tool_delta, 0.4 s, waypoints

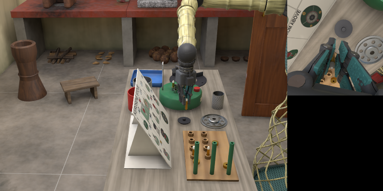R 177 795 1461, -1 100 -1, 94 1 35, 11. Camera 943, -1 47 88, 100 2 0

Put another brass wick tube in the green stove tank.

R643528463500501500489
